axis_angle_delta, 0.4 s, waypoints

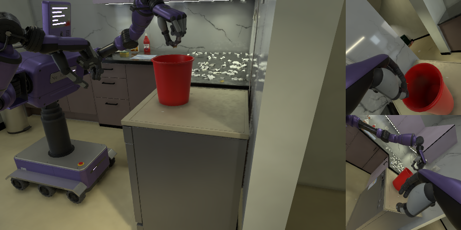R 758 -473 1076, 30 25 -92, 33 88 35, 36, tips 26 51 217, 41 113 219, 11 113 219, -17 70 115, -37 68 105. L 1028 -38 1159, 24 -3 -97, -83 51 -22, 0, tips 29 -71 196, 33 -92 198, 11 -79 109, -18 -75 98, -39 -74 89. Camera 1383 -1312 1347, -26 87 -42, 96 27 -2

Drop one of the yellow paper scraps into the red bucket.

right position: 0.0 0.1 0.1; rotation: 0.28 -0.43 0.86 0.3; gripper: 3.6; thumb: 0.0 0.0 0.0; index: 0.0 0.0 0.0; middle: 0.0 0.1 0.0; ring: -0.1 0.0 -0.1; little: 0.0 0.0 0.0
left position: 0.3 -3.9 -3.8; rotation: -0.35 -0.93 0.02 1.4; thumb: 0.3 -1.4 -0.7; index: 0.2 1.3 -0.7; middle: 0.0 0.0 0.0; ring: 0.0 -0.1 -0.1; little: 0.1 0.0 0.1
